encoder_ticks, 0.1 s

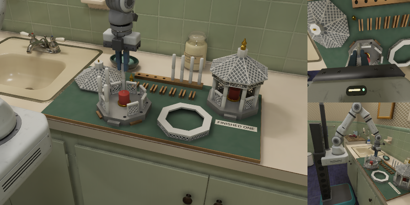R joints 21 28 118 0 35 -24, 490 -165 934, 0 0 -100, 5 -100 0, 11. Torso joints 534. Base. Camera -342 -560 1413, 78 27 -56, 34 -94 2
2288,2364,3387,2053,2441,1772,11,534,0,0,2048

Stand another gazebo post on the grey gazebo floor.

2287,2371,3388,2053,2433,1772,0,534,0,0,2048
